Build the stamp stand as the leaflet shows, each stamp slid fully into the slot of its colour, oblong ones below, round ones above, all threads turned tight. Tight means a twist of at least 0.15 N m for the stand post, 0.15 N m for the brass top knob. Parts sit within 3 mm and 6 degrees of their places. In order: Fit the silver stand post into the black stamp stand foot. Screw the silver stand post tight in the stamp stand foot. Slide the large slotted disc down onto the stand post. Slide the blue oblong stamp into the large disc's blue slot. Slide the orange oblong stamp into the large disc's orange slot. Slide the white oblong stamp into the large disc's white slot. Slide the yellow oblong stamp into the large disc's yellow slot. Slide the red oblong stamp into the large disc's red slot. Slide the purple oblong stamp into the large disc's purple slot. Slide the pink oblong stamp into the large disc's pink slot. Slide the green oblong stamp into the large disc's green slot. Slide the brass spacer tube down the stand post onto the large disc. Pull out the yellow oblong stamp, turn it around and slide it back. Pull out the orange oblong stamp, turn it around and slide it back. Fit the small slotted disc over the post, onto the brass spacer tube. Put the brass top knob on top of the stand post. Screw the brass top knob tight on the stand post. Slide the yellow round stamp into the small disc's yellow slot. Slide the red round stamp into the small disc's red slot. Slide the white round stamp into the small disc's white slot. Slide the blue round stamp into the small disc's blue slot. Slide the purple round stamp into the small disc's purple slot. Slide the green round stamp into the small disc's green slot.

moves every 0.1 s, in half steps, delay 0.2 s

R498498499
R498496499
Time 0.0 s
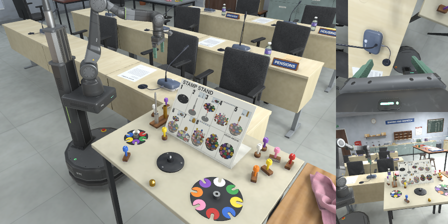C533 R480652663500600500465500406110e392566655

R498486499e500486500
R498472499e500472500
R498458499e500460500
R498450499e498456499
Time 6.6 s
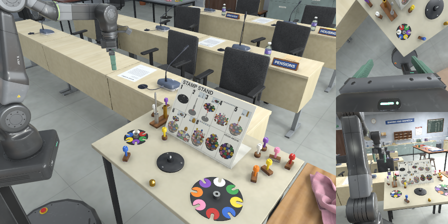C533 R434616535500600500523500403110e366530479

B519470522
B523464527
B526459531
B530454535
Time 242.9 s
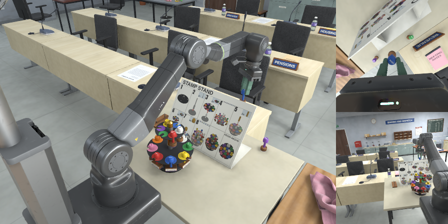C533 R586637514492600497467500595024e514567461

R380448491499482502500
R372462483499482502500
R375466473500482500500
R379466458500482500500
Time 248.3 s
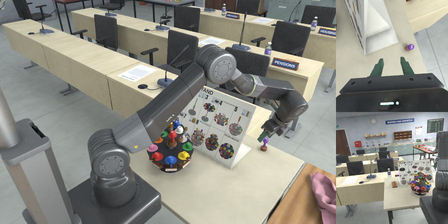C533 R609678474482591537590501543048e539578435

R526536570502518499500
R511526541
R503512518
R498504506
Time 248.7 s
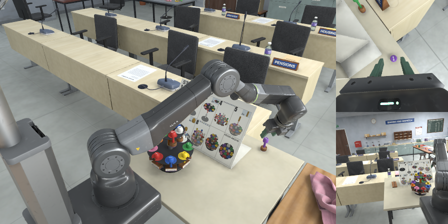C533 R616686488487590542596501528048e543590442

hold
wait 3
R496496501
hold
hold
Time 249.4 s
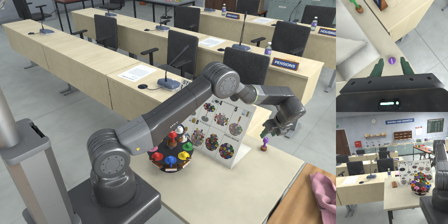C533 R616687489487590542596501528048e543590442

hold
R498512499
R497526497
R497534497
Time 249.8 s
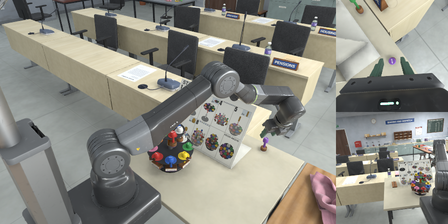C533 R616688489487590542596500528048e544591442

R499528498501500498460
R498518499501500498460
R496504499500500500460
R496498499500500500460
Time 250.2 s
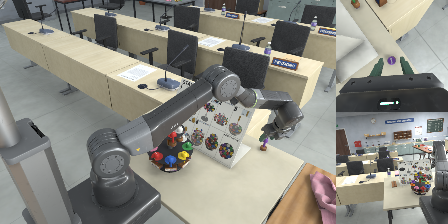C533 R616694489488590542596500528042e545594443

R498496499500500500476
hold
R498494499
R495482495
R492464485500502500500
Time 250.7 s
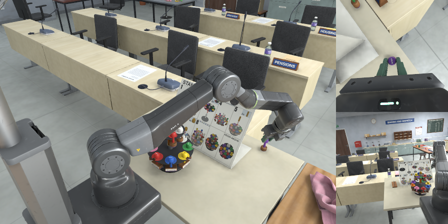C533 R616694488487590542596500528024e545594443

R484438462500506500500
R473416440500512500500
R460400428500522500500
R448400427500532500500
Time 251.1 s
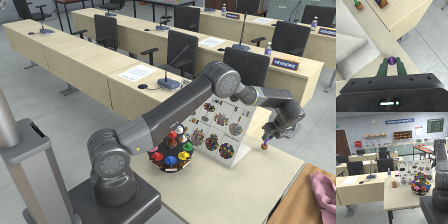C533 R614685483489590543597500525024e541581437

R434404433500540500500
R420410436499546502500
R406420442499548502500
R394430449498548501500
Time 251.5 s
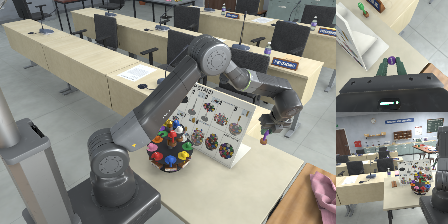C533 R602665468500589545600500500024e524555427

R385440459498548499500
R378446468500546500500
R374452475499546502500
R372456481499548502500
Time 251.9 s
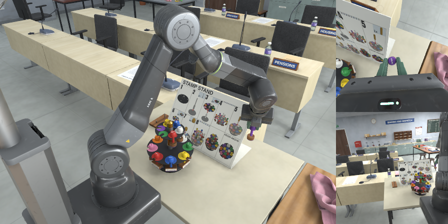C533 R580651458516590542593500464024e497536419

R372458491500546500500
R376460498500544500500
R384464505499542502500
R392468509499542502500
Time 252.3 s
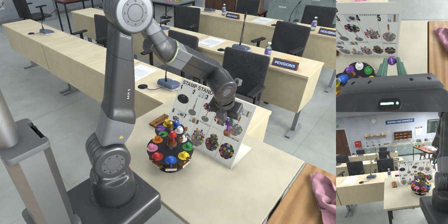C533 R553641455529589534576500435024e468526410

R396472514500540500500
R399474519502538501500
R398474523502540501500
R390472529501542502500
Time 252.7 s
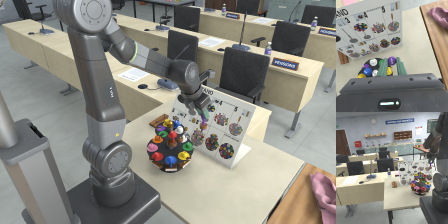C533 R530635457538590523554499416024e451525396

R381470533501546502500
R376470536501548502500
R373474537499548502500
R378490536499546504500
